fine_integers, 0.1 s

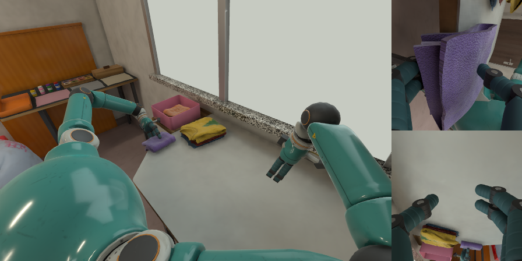R 563 -203 135, 10 32 -94, -98 -15 -15, 49, tips 0 -34 145, 12 32 147, -12 33 147. L 443 379 1, -1 -90 -44, 1 -44 90, 53, tips 0 36 145, 12 -35 147, -12 -35 147. Base. Camera 105 -401 598, 50 66 -56, 77 -64 -8
56251,-20306,13495,-21646,18082,1922,4911,0,-3358,14549,1151,3239,14666,-1152,3286,14676,44286,37872,69,20223,5,-173,5306,0,3558,14544,1152,-3459,14674,-1151,-3458,14674,0,0,0

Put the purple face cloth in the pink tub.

56268,-20293,13498,-21645,18081,1920,4937,0,-3355,14552,1152,3206,14668,-1152,3265,14680,44250,38061,573,21275,-35,-97,3403,0,2258,14244,1151,-2459,14474,-1151,-2458,14474,0,8,0
